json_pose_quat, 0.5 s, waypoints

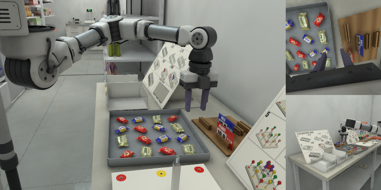R 702 -134 956, 0 0 -100, 97 -24 0, 44. Base. Camera 228 -662 1247, 44 83 -35, 89 -46 2
{"arm": {"position": [0.702, -0.134, 0.956], "rotation": [0.000, 0.789, 0.614, -0.001], "gripper": 0.044}, "base": [0.000, 0.000, 0.000]}

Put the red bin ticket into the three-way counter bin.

{"arm": {"position": [0.749, -0.229, 0.944], "rotation": [0.000, 0.786, 0.618, 0.000]}}
